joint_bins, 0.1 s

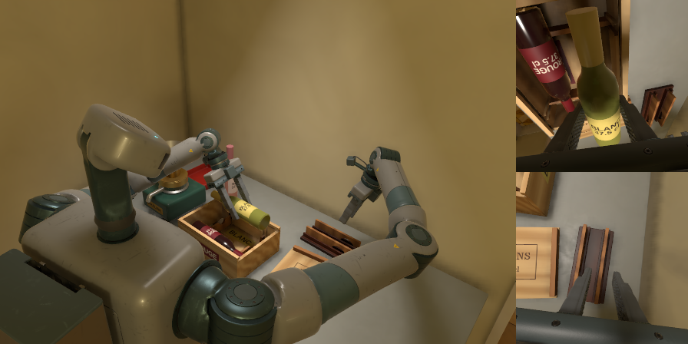R joints 82 31 -71 62 -89 86 -48, 781 -217 128, 7 32 -95, 98 -21 0, 38. L joints 61 32 -46 102 -94 95 136, 609 91 139, -2 -50 -87, 97 -21 10, 57. Torso joints 699. Base. Camera -282 -459 894, 76 42 -50, 50 -87 3

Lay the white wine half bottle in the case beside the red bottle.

128 128 128 128 128 128 128 75 125 128 127 128 125 125 126 94 128 128 128 128
